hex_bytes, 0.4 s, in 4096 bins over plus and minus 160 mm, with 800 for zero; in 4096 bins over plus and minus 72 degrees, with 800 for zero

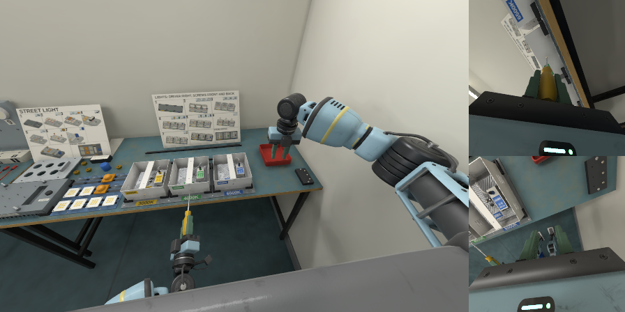R 181 423 475, -1 100 -1, 100 1 -2, 33. L -182 594 283, -14 0 99, -65 75 -9, 25. Base. Head -8 42. Camera 638, 0 67 74, 100 0 0

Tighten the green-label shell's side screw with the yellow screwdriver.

800800800800800800B2D7F97F9879800800800FEE800800800800800
